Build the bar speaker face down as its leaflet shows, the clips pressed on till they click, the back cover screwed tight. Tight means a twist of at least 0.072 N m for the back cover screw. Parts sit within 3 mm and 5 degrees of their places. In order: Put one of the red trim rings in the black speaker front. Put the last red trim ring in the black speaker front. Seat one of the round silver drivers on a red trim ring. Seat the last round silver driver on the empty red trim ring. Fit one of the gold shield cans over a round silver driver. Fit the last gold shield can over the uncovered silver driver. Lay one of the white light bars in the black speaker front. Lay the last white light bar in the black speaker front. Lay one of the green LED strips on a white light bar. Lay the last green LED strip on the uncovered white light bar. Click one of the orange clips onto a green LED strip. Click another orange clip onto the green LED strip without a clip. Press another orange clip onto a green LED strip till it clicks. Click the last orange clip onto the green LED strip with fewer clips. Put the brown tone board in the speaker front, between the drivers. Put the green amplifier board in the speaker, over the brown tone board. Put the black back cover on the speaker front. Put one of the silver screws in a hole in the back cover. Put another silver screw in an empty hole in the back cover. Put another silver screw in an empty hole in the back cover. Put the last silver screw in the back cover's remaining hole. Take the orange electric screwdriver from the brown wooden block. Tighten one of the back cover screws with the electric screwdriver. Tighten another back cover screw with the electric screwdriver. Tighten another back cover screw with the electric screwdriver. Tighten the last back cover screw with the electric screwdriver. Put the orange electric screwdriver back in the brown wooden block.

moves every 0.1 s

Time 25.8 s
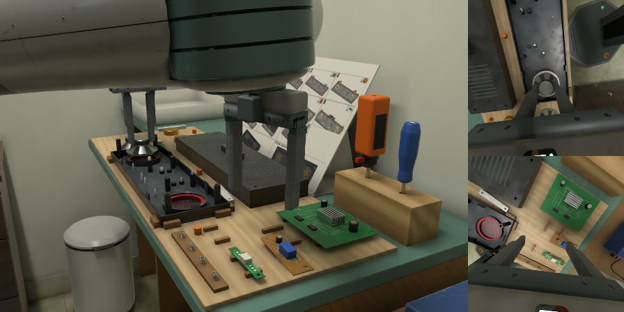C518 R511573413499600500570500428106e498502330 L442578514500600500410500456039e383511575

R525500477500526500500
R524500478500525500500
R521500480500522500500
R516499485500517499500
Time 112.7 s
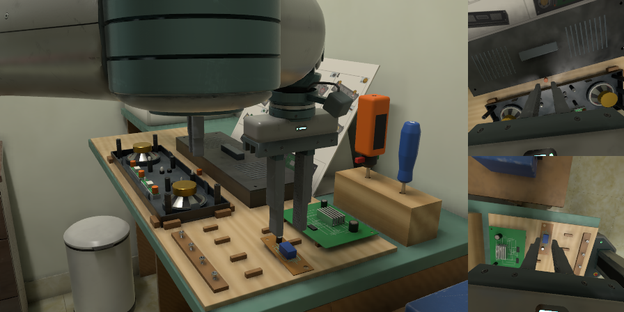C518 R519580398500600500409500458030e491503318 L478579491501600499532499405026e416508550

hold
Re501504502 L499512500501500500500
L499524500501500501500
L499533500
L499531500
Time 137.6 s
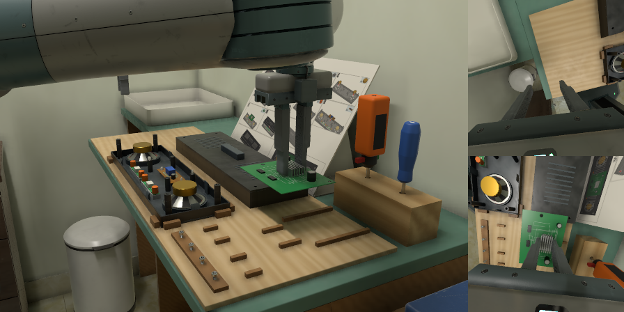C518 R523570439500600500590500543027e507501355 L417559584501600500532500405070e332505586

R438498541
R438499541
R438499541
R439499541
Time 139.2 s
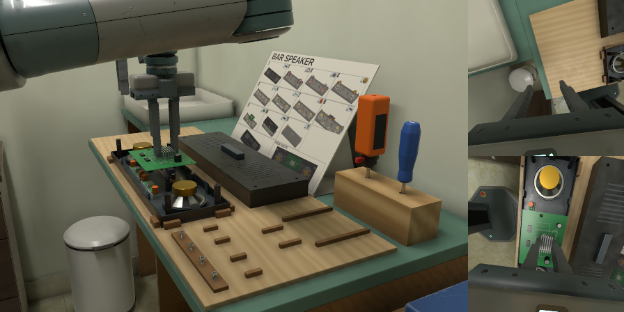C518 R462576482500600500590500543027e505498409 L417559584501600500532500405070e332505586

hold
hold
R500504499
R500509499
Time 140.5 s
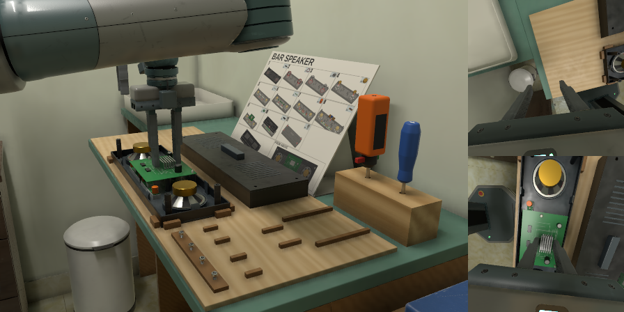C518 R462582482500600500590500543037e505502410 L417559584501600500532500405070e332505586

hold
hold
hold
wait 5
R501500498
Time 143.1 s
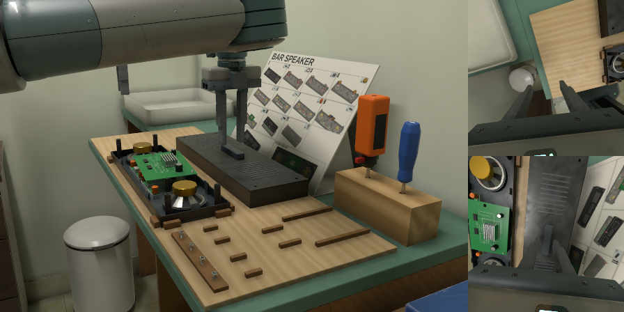C518 R499575499499600499591501542035e504502414 L417559584501600500532500405070e332505586

hold
hold
R500507499
R500515500500499499500e499506504
R500519500
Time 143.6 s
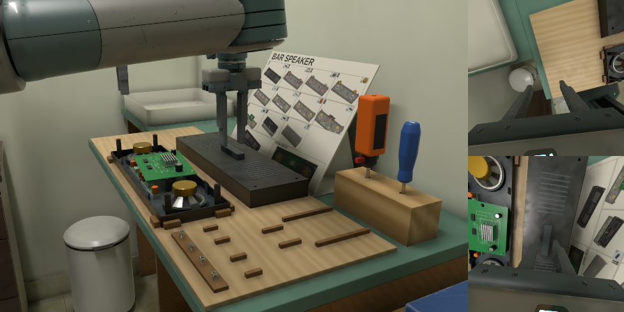C518 R499576499500600500590500543035e504503414 L417559584501600500532500405070e332505586

R500518500
R500512499
R499507498
hold
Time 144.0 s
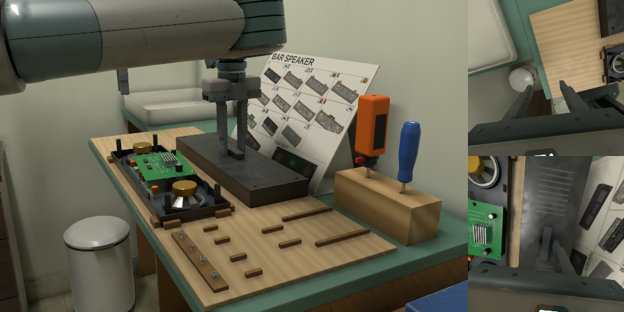C518 R499581499501600499590500543035e504504415 L417559584501600500532500405070e332505586

hold
hold
hold
R500499499501500500475
hold
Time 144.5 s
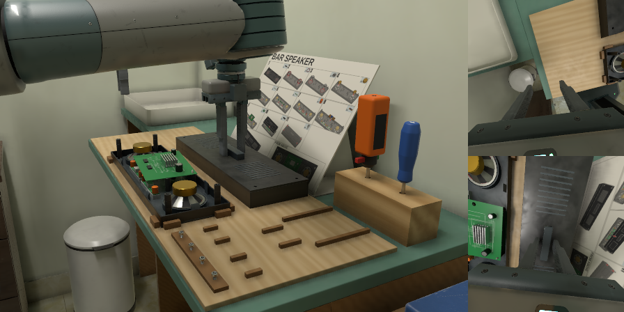C518 R499582499501600500590500543021e504505415 L417559584501600500532500405070e332505586

hold
hold
R500490499500500500500
R500474499
R496456497
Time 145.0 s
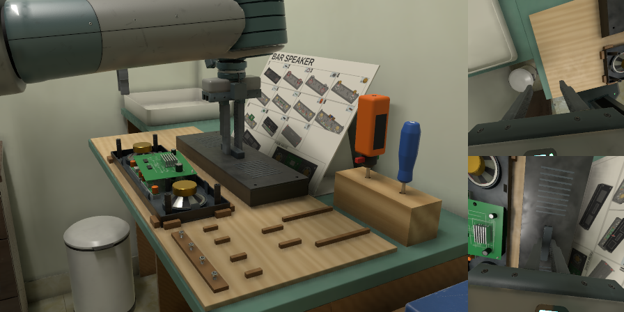C518 R499580499501600500590500543020e504504414 L417559585501600500532500405070e332505586

R488445493
R474449486
R457465478
R444482472
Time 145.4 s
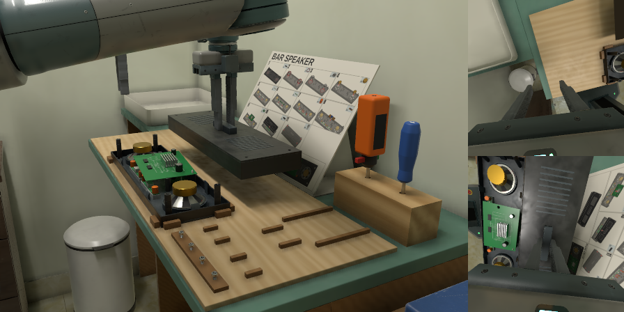C518 R490564495501600500590499543020e504494410 L417559584501600500532500405070e332505586

R436494467e502490488
R433500466e501492492
R434501466e500493496
R440502469e499495500
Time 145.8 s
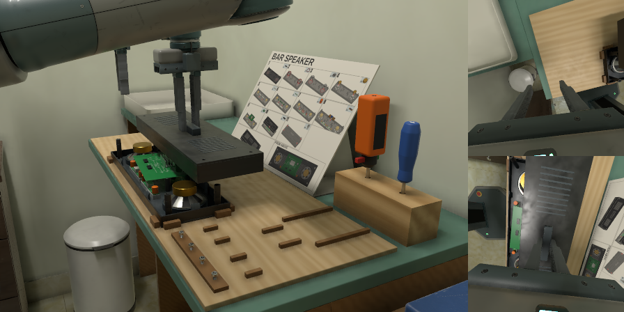C518 R472564487501600500590499543020e504492408 L417559584501600500532500405070e332505586

R452501475e499497502
R466501482e499497502
R480500489e499500503
Re499501503
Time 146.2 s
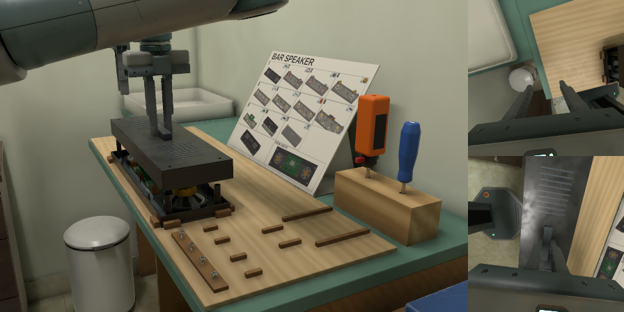C518 R460565480501600500590499543020e504490408 L417559584501600500532500405070e332505586

hold
hold
hold
R499503499
R499509499
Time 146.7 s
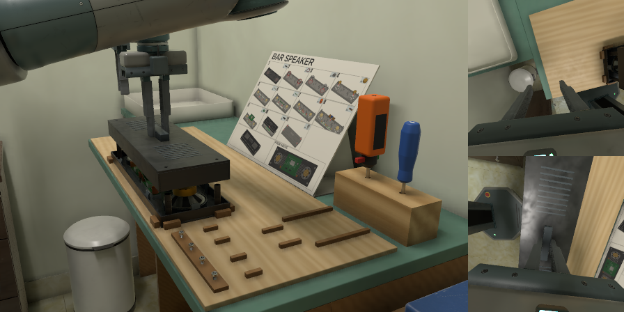C518 R459565480501600500590500543020e503490409 L417559584501600500532500405070e332505586

R499514499
R500516499
R500517499
R500517498
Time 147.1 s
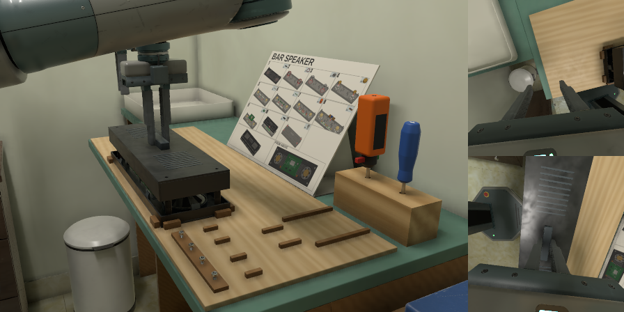C518 R459570480501600500590500543020e504494409 L417559584501600500532500405070e332505586

R500517498
R499516498
hold
R498507498
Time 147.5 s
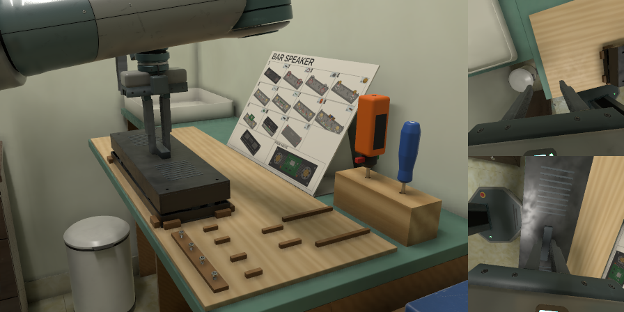C518 R459574480502600502590498543020e504496409 L417559584501600500532500405070e332505586

hold
hold
R499497498
R499485499 L501499496500501500472
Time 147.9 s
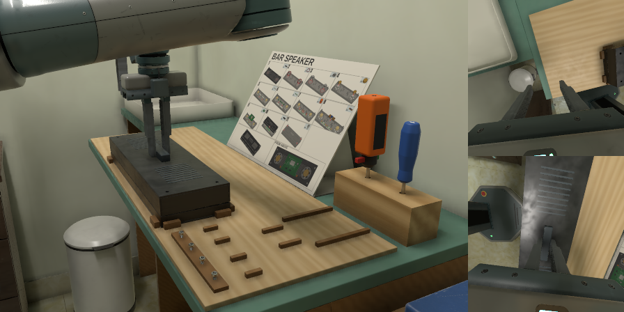C518 R459576480501600499590500543020e504498410 L417559585501600500532500405070e332505586

R500468499 L506500483500506500500
R499460498e496475497 L513501466500513500500
R500459498e496475496 L521504451500519500500
R503464497e497479495 L526505442500523500500
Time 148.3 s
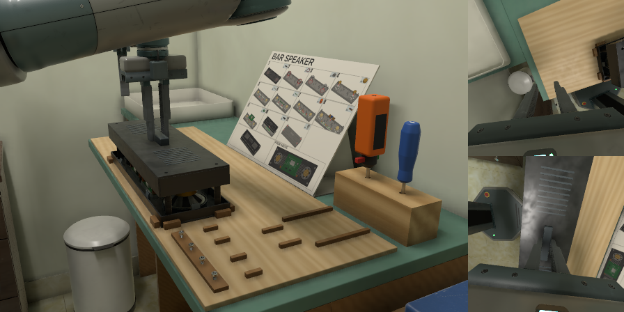C518 R459564480501600500590499543020e503489408 L421560575501600500518500402042e339505586

R517476493e502490485 L528506438500525500500
R534487487e507498472 L528506436500525500500
R551495480e511507460 L528506435500525500500
R562499475500501500500e511509454 L528506434500526500500
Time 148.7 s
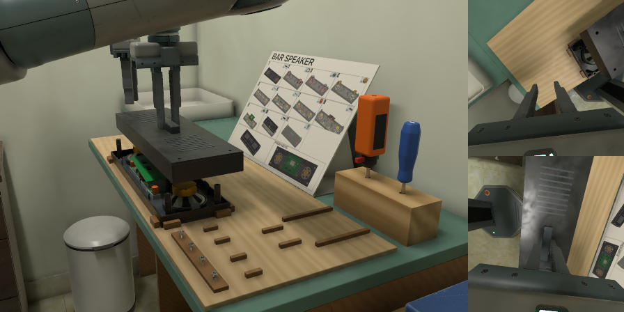C518 R469560476500600500590500544020e506490398 L430562555500600500491500400042e353504584

R568500473e510511453 L528506434500526500500e552499491
R570501473e508511455 L528506435500526500500e554499488
R571501473e506511458 L528506435499526499500e556500485
R570501473e504510462 L528507435499526499500e559501482
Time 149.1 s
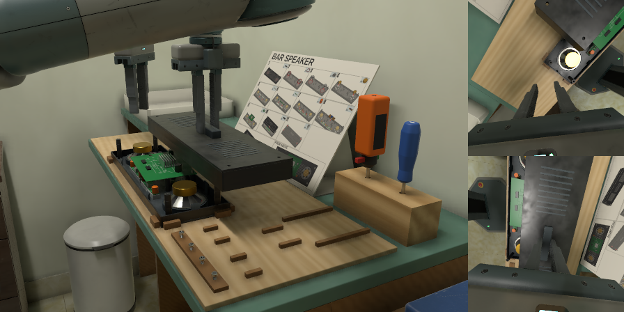C518 R489561469500600500590500543020e508492386 L438564537500600500466500406042e366504581

R569500474e503509467 L528507435499526500500
R565500475e502508473 L528507435500526500500
R555500479e501507480 L528506435500525500500
R542500484e501507488 L528506436500525499500
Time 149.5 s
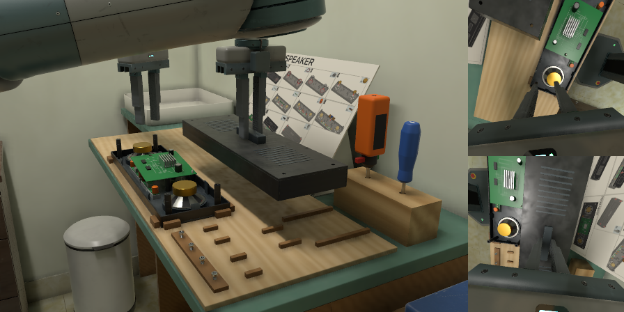C518 R512562461500600500590500543020e509495375 L448567514500600500438500421042e389504571

R526499490e500503493 L527506436499525499500
L527506436499526499500
L526506437499525500500
L525506440500524500500
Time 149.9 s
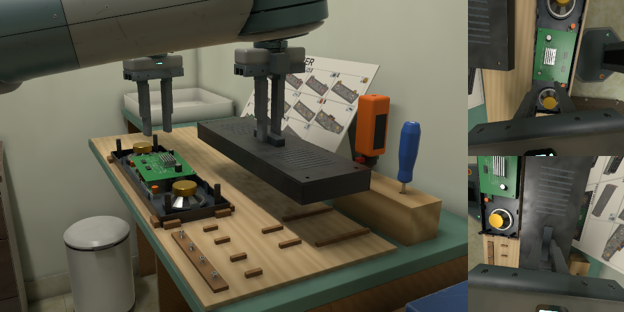C518 R517562459500600500590500543020e508495374 L456569497500600500421500439042e402505562

L522505449500520499500
L517504460500516499500
L510502475500510499500
hold
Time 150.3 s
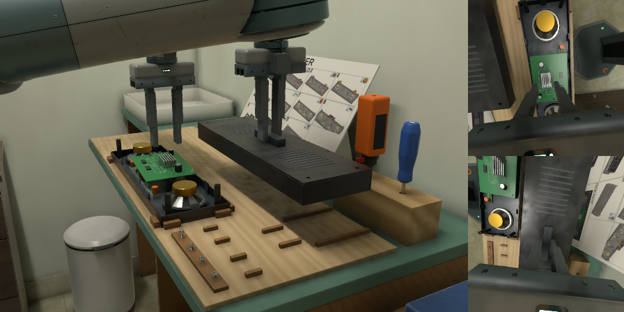C518 R517562459500600500590500543020e508495374 L462571482500600500411500455042e414507552

hold
hold
hold
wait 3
R497498501 L497499502
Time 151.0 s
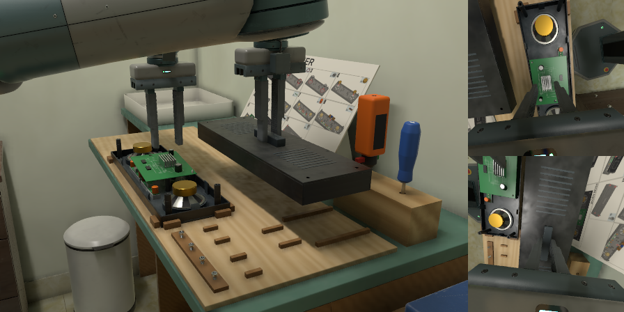C518 R517562459500600500590500543020e508495374 L463571481500600500410500456042e415507551

hold
hold
R498497501
hold
hold
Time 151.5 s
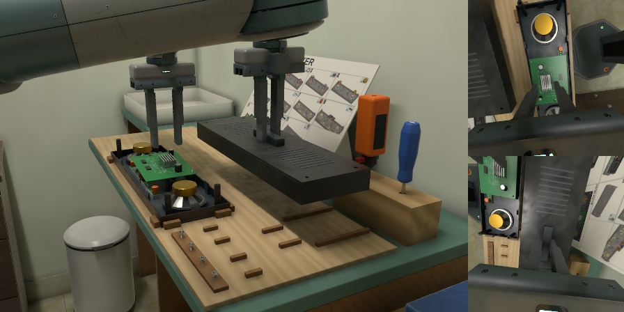C518 R516562459500600500590500543020e508495374 L462571482500600500410500456042e414507552

L498511500502502501500
L498521500505504503500
L498528500
L499526500
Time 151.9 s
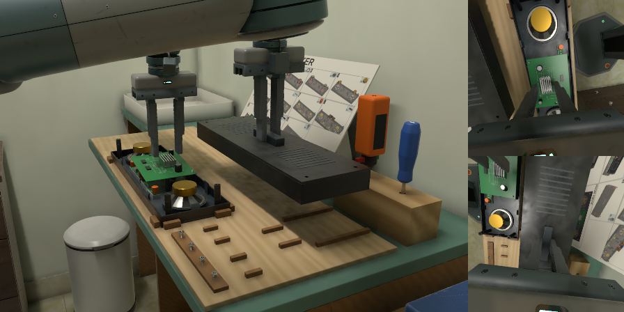C518 R516562459500600500590500543020e508495375 L462577482498600504409500459042e416509550

L499518500
L498510501
hold
L498501500
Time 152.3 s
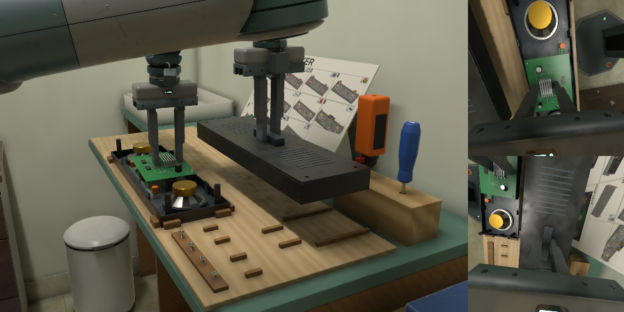C518 R516562459500600500590500543020e508495375 L462581482498600505409500460042e417512549

hold
hold
L499499500500500500475
hold
hold
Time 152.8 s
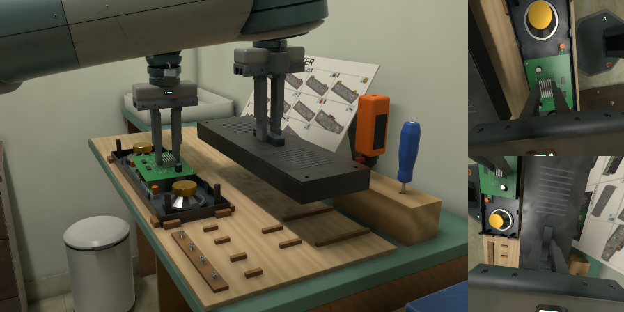C518 R516562459500600500590500543020e508495375 L462581482498600505409500460027e417512549

hold
L498497500499499499500
L498493500496498498500
L497491500495497497500
hold
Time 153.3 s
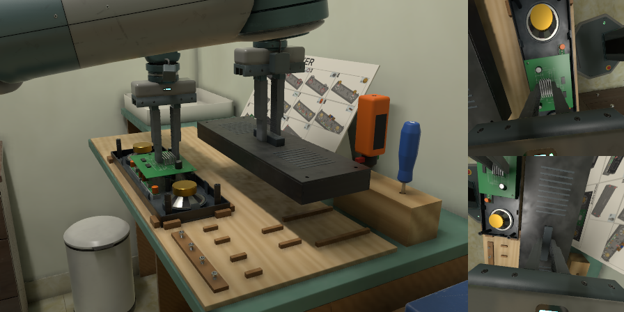C518 R516562459500600500590500543020e508495374 L462579482500600501409500458027e415512551

hold
hold
L499498500499500500500
hold
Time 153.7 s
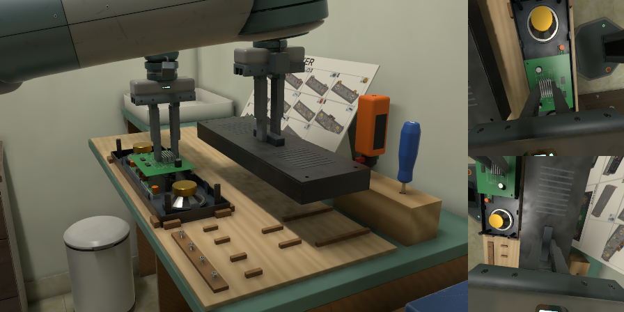C518 R516562459500600500590500543020e508495374 L462579482500600500410500457027e414512552

hold
hold
L499501499500499499500e500498500
L499503499
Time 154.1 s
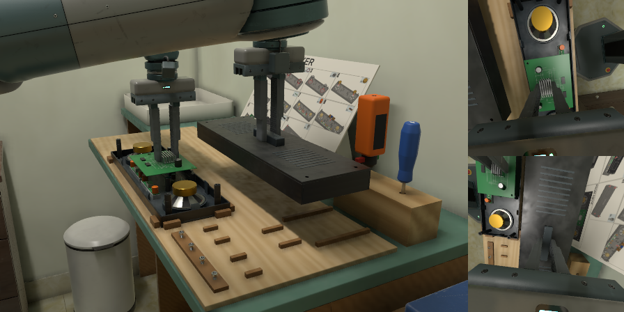C518 R516562459500600500590500543020e508495374 L462579482500600499410500457027e414512552

L499506499
L498508500
L498507500
hold
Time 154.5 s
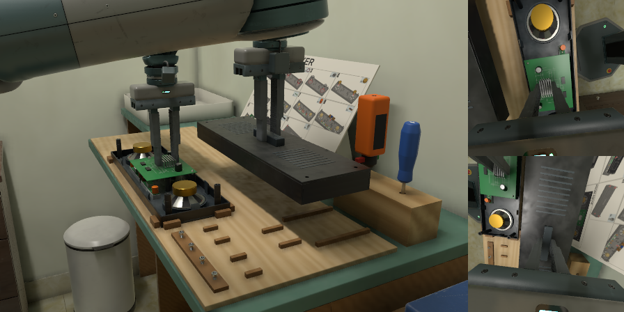C518 R516562459500600500590500543020e508495374 L462582481501600499410500456027e414513552

hold
hold
hold
L498499500501500499513
hold
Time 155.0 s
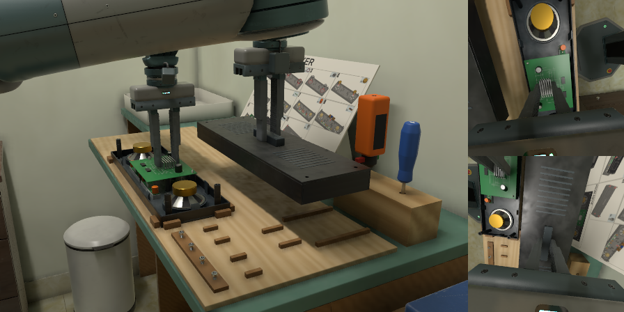C518 R516562459500600500590500543020e508495374 L462582481501600500410501456040e414513552

hold
L499499500500500500500
hold
hold
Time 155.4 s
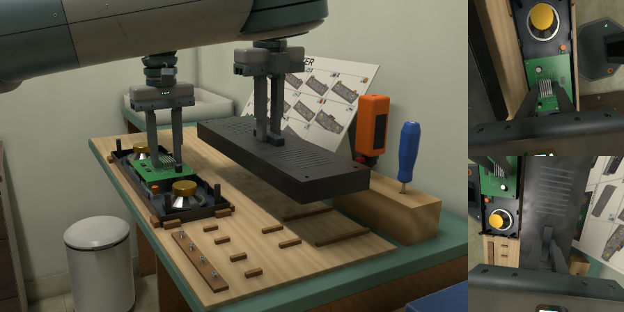C518 R516562459500600500590500543020e508495374 L462582481501600500410501456040e414513552

hold
L499483500
L498468503
L492459515
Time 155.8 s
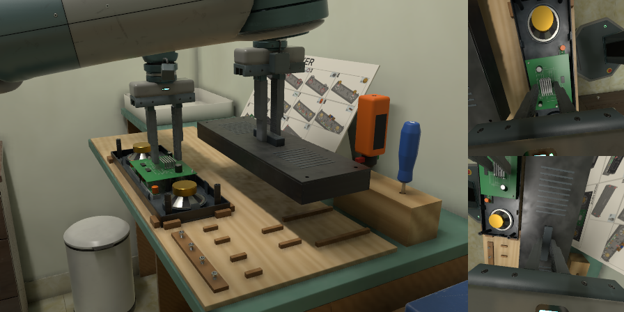C518 R516562459500600500590500543020e508495374 L462578482501600500410501456040e414511552

L485463530
L478473546
L473482556500500500530
L471488561
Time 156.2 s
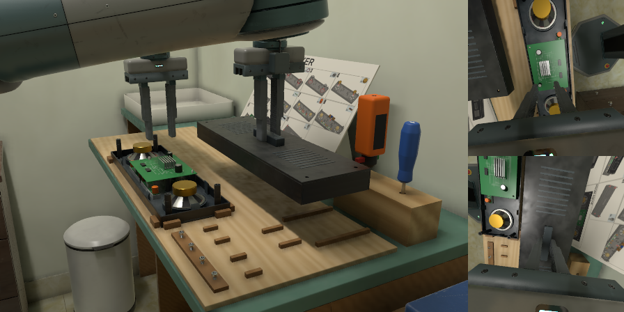C518 R516562459500600500590500543020e508495375 L456568496502600500410501456069e400506564

L470491564
L469492564e443500536
R496498501 L469493564e441498533
R482499506 L469493564500500501500
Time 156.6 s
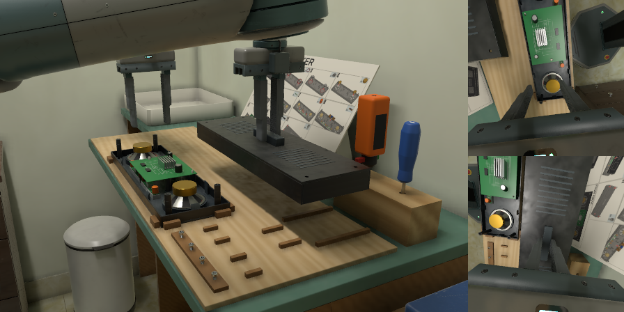C518 R516562459500600500590500543020e508495374 L448566514502600500410501457070e386505573

R465500512 L469493565
R447500518 L469493565
R436500522 L469493565
R430500524 L469493564
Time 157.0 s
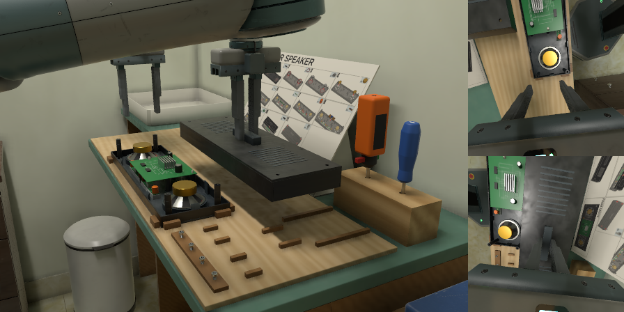C518 R503562464501600500591499542020e508494379 L439564534501600499410500457070e367506581

R428501524 L470493564
R428501524500499501500e495494544 L470493564e449500509
R428502524e493493547 L470492564e452499507
R430501523 L470492564e455499505
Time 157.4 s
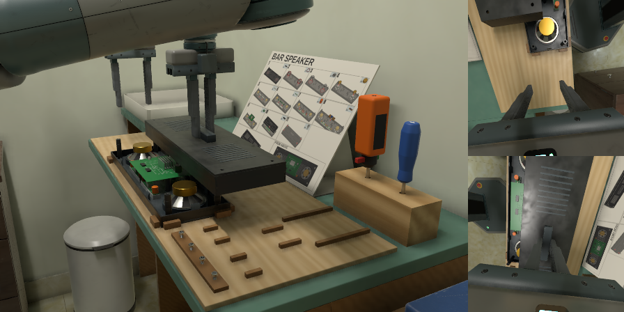C518 R481563473501600500590499543020e507492392 L430562555501600499410500457070e350506585

R433501522 L470492563e460499503
R444501518 L471493561
R457500514 L473493557
R473499508 L477494547
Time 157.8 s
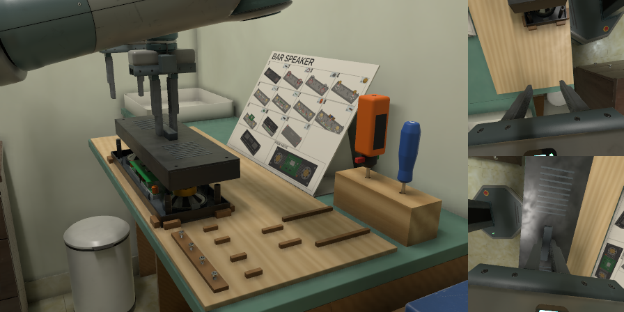C518 R462564479501600499590500543020e504490406 L421560575501600499410500457070e337506586

R486499503 L482495536
L489496522
hold
hold
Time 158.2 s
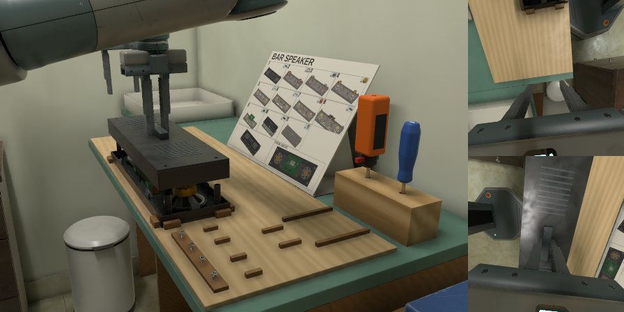C518 R459564480500600500590500543020e503490409 L417559584501600499410500457070e332506586

hold
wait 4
R500498498 L500499498
R501498498 L501498497
hold
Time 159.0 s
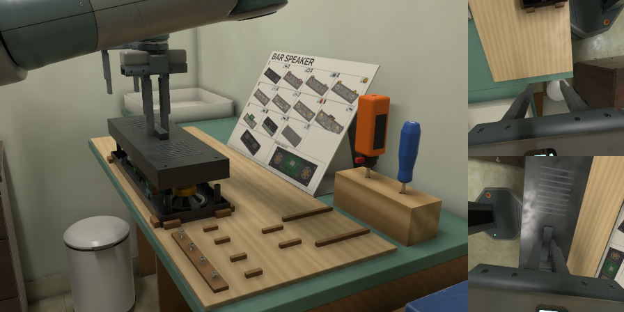C518 R459564480500600500590500543020e503490409 L416559585501600500410500456070e332506586

hold
hold
hold
R499504498
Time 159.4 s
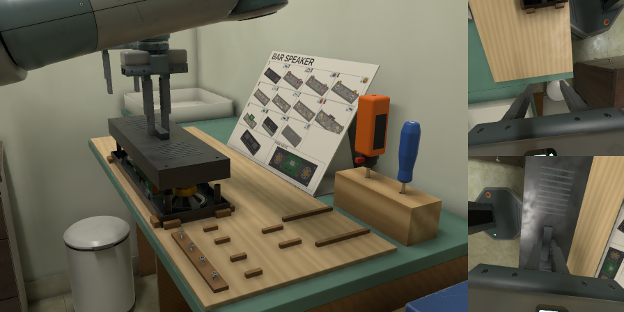C518 R459564480500600500590500543020e503490409 L417559584501600500410500456070e332506586

R499510498
R499515498
R500517498
R500517499
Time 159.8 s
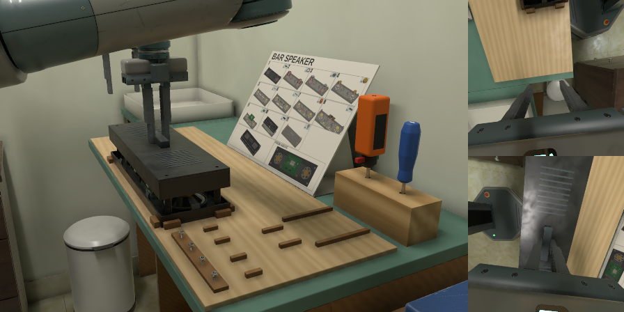C518 R459569480500600500590500543020e504493409 L417559584501600500410500456070e332506586

R500518498
R500518498
R499517498
R499511499
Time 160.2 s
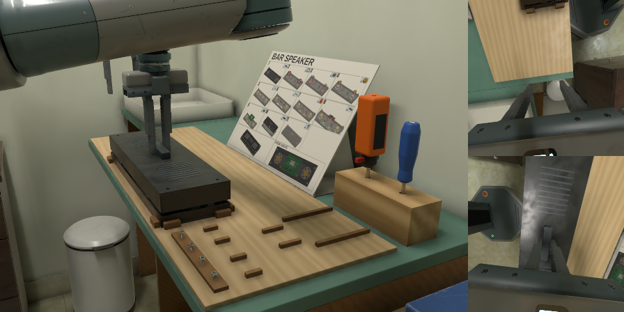C518 R459576480500600499590500543020e505498410 L417559584501600500410500456070e332506586

hold
hold
hold
R500500499500500499510
R500500499500500499505
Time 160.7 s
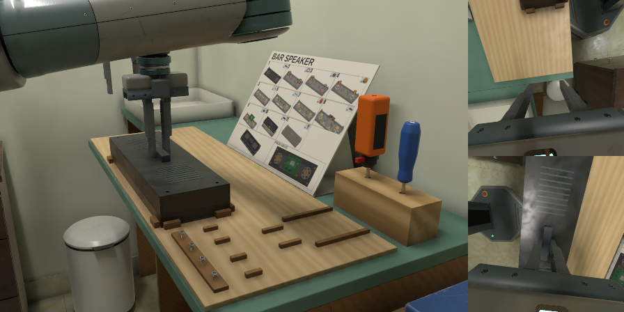C518 R459576480500600499590500543028e505498410 L417559584501600500410500456070e332506586

hold
hold
hold
hold
R500483498
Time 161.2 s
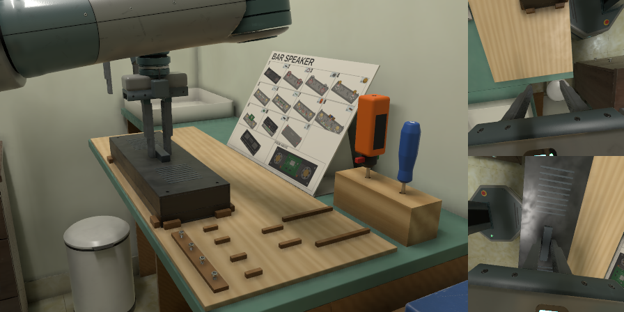C518 R459576480501600499590500543025e504498410 L417559584501600500410500456070e332506586

R500469496501500501500
R505468479e503480476
R510479460
R515491443
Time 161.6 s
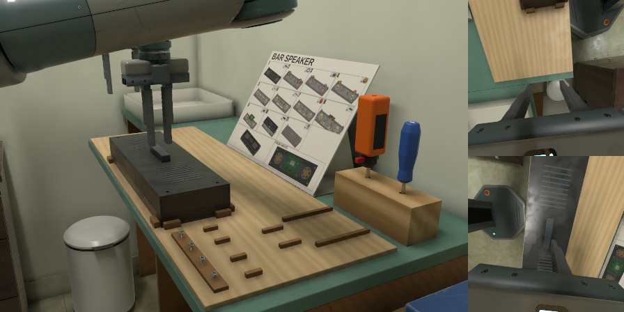C518 R461568473500600500590500543025e505493404 L417559585501600500410500456070e332506586

R517497436
R518498433
R518499433
R517499433e501505426
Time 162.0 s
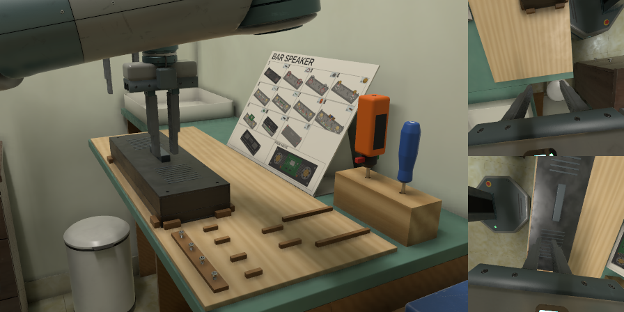C518 R466568453500600501590500543025e508494382 L417559584501600500410500456070e332506586

R517499433e496504425
R517499433499501500500e492505423
R517500432e487508423
R518501432e482511422
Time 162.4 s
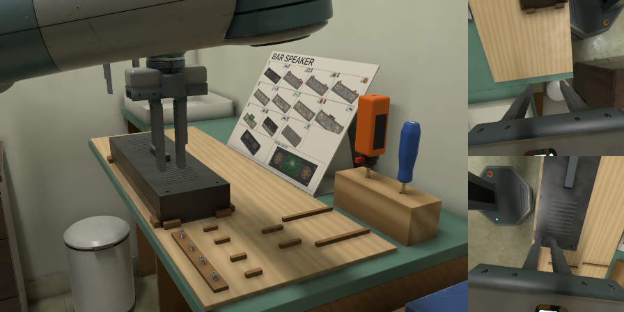C518 R472568432500600501590500543025e506496357 L417559584501600500410500456070e332507586

R517504435
R514516445
R510529458
R506534474
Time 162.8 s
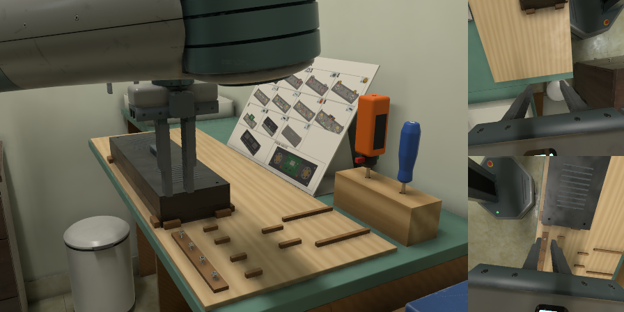C518 R476573415500600500590500543025e500501335 L417559584501600500410501456070e332506586

R503531487
R501521495
hold
L499499499
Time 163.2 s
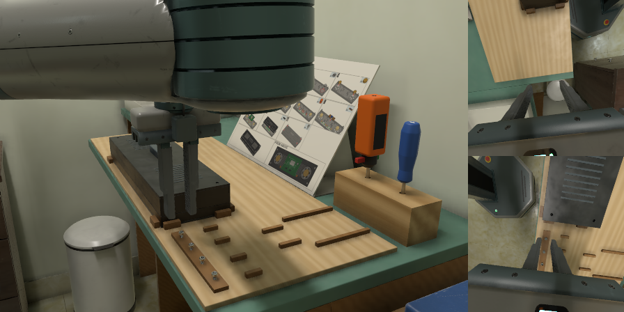C518 R477580413500600500590500543025e499506331 L417559584501600500410500456070e333506586

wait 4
R499499500
hold
hold
R499510500
R500519500
